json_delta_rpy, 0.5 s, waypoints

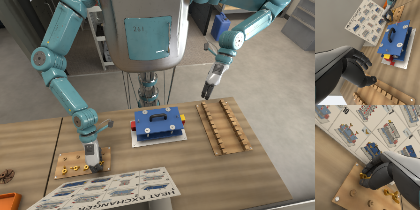R 529 -276 23, 0 0 -100, 100 -7 0, 14, tips 15 30 125, 23 61 125, 6 59 125. L 360 221 213, 1 0 -100, -82 57 -1, 32, tips 15 -23 124, 24 -70 125, 7 -70 125. Base. Camera 796 -80 733, -60 11 -79, 16 99 2

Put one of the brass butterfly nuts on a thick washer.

{"right": {"position": {"x": -0.6, "y": 2.2, "z": 21.8}, "rotation": {"roll": -0.1, "pitch": 0.0, "yaw": 0.0}, "grip": 0.00, "thumb": {"thumb_x": 0.0, "thumb_y": 8.0, "thumb_z": -1.3}, "index": {"index_x": 0.2, "index_y": -5.6, "index_z": -0.6}, "middle": {"middle_x": 0.1, "middle_y": -5.7, "middle_z": -0.4}}, "left": {"position": {"x": 0.4, "y": -0.2, "z": -0.1}, "thumb": {"thumb_x": 0.2, "thumb_y": 0.0, "thumb_z": -0.5}, "index": {"index_x": 0.0, "index_y": 0.7, "index_z": 0.0}, "middle": {"middle_x": 0.0, "middle_y": -0.1, "middle_z": 0.0}}}
